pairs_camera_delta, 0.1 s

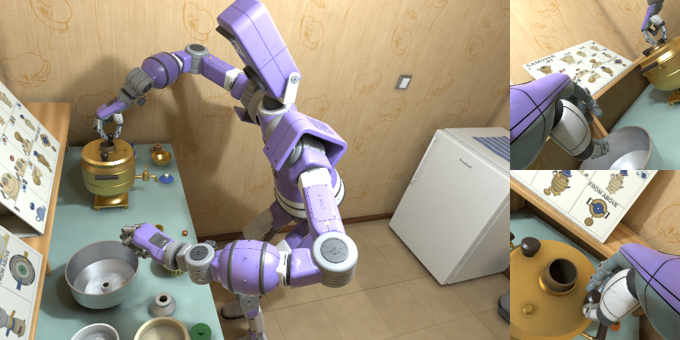R -504 -121 1222, -16 81 56, -93 7 -36, 17, tips 15 31 124, 24 61 125, 7 64 125, -10 42 56. L -308 195 897, -69 39 61, 58 80 14, 34, tips 15 -23 124, 24 -71 125, 6 -71 125, -10 -40 66. Base. Camera 909, 16 -81 -56

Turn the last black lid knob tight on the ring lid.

R: position x=-1 y=+0 z=+0 rotation rx=-4.3 ry=+22.1 rz=+15.1 grip=-15 thumb thumb_x=+1 thumb_y=+15 thumb_z=-4 index index_x=-1 index_y=-8 index_z=-2 middle middle_x=-1 middle_y=-9 middle_z=-3 ring ring_x=+0 ring_y=+0 ring_z=+0 | L: position x=+0 y=+0 z=+0 grip=-1 thumb thumb_x=+0 thumb_y=+0 thumb_z=+0 index index_x=+0 index_y=+0 index_z=+0 middle middle_x=+0 middle_y=-1 middle_z=+0 ring ring_x=+0 ring_y=+0 ring_z=+0 | base forward=+0 left=+0 turn_left=+0.0
